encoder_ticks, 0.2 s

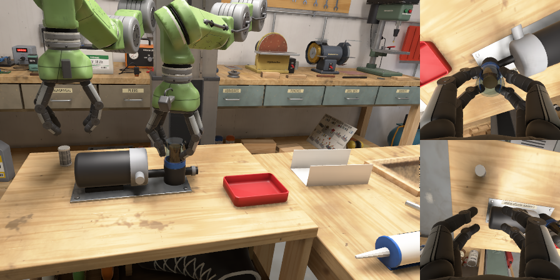R joints 20 -5 66 53 118 151 -2, 501 -350 131, 0 0 -100, -18 98 0, 41, tips 18 -29 146, 18 28 147, -18 28 147, -18 -28 147. L joints -37 33 36 26 140 117 -119, 536 -144 80, -1 1 -100, -45 -89 0, 28, tips 19 22 145, 18 -22 145, -18 -17 144, -18 18 144. Torso joints 802. Base. Camera 1134 -247 348, -89 27 -37, 26 96 6
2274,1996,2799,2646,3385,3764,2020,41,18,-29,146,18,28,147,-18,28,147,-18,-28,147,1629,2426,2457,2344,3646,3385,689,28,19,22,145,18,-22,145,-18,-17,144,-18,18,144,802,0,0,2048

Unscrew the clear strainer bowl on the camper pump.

2274,1997,2798,2646,3385,3764,2020,42,18,-29,146,18,29,147,-18,29,147,-18,-29,147,1628,2428,2421,2398,3633,3406,1017,13,18,-9,129,18,23,117,-18,22,120,-18,-22,119,802,0,0,2048
